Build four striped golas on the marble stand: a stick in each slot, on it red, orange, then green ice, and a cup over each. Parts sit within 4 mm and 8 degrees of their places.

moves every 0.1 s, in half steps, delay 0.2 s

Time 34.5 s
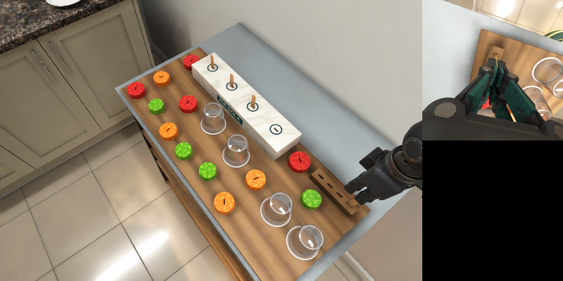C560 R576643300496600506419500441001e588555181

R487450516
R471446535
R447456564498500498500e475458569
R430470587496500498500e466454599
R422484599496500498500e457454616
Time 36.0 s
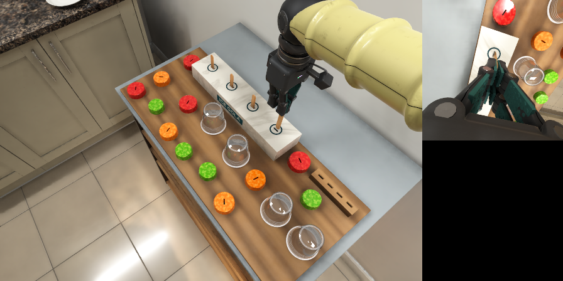C560 R536629351500600500419500441001e561537238

hold
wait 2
R502500496
hold
R502498498
hold
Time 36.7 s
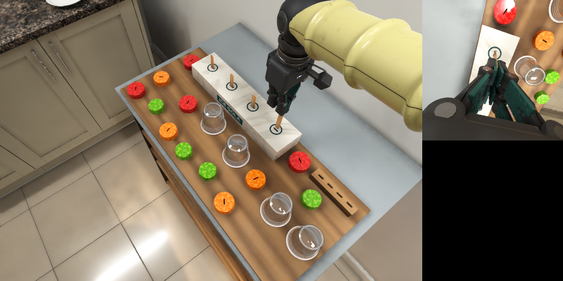C560 R536630350500600501419500441001e561537238

hold
R498500500
R498504500502500502500
R496510502
R496512502502500502500
R498510502
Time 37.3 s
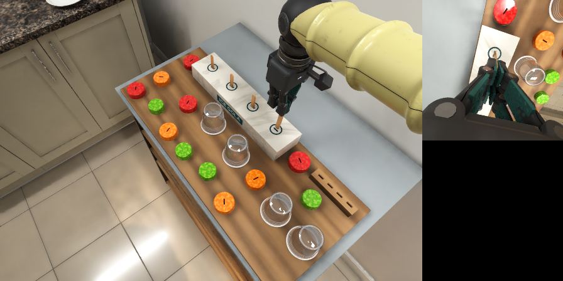C560 R536630350499600501419500441001e562537237

R498510500
R498510500
hold
hold
hold
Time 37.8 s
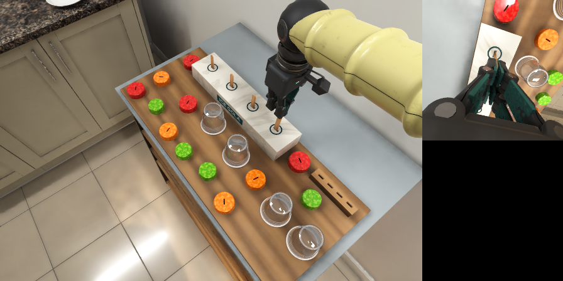C560 R536633351499600502419500441001e562538238

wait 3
R498500500
hold
hold
R498528500
R498554500
R498552502e509520514
R498532500e508514508
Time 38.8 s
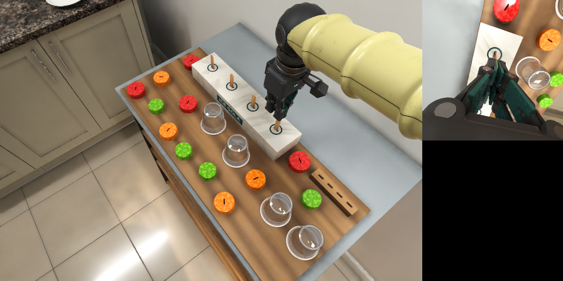C560 R536639351499600502419500441001e562540240

R498514498e504506504
R498504500500500500520e502502500
R498500500
R498500500500500500500
hold
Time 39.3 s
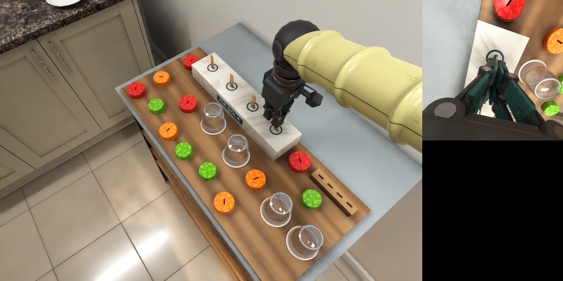C560 R535643351499600502419500441018e563541241

R500494500
R500476500
R496456502500502500513
R480454509500506500500
R457464520500512500540
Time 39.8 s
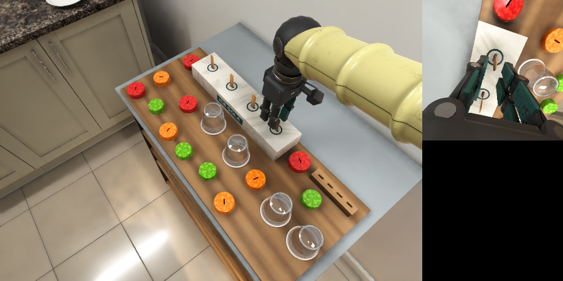C560 R535639351499600502419500441026e563539240

R427480535498526500531e450478542
R402490548498540498516e429476561
R392496554500548498500e413474569
R386498553500556500500e403472568
R388502554500560500500e401478568
